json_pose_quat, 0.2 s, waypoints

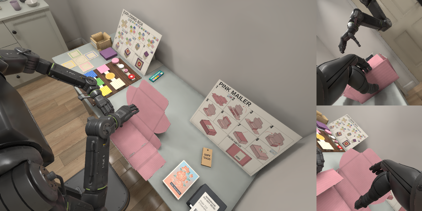R 395 -21 200, 31 8 -95, 91 27 32, 81, tips 13 -10 103, 18 89 104, 3 90 106, -10 90 102, -23 85 87. L 349 131 65, -5 -59 -80, -2 81 -59, 42, tips 13 -12 105, 18 -66 106, 3 -67 105, -10 -67 102, -23 -69 92. Base. Camera 218 -381 858, 41 39 -82, 74 -67 5
{"right": {"position": [0.395, -0.021, 0.200], "rotation": [0.100, 0.591, 0.790, 0.128], "gripper": 0.081, "thumb": [0.013, -0.010, 0.103], "index": [0.018, 0.089, 0.104], "middle": [0.003, 0.090, 0.106], "ring": [-0.010, 0.090, 0.102], "little": [-0.023, 0.085, 0.087]}, "left": {"position": [0.349, 0.131, 0.065], "rotation": [0.028, 0.002, -0.950, 0.312], "gripper": 0.042, "thumb": [0.013, -0.012, 0.105], "index": [0.018, -0.066, 0.106], "middle": [0.003, -0.067, 0.105], "ring": [-0.010, -0.067, 0.102], "little": [-0.023, -0.069, 0.092]}, "base": [0.000, 0.000, 0.000]}

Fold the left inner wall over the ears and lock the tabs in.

{"right": {"position": [0.457, -0.014, 0.228], "rotation": [0.123, 0.598, 0.778, 0.150], "thumb": [0.012, -0.010, 0.103], "index": [0.018, 0.088, 0.105], "middle": [0.004, 0.090, 0.106], "little": [-0.024, 0.088, 0.086]}, "left": {"position": [0.349, 0.132, 0.055], "rotation": [0.032, 0.006, -0.954, 0.298], "gripper": 0.027, "index": [0.017, -0.067, 0.106], "middle": [0.004, -0.043, 0.098], "little": [-0.023, -0.070, 0.092]}}
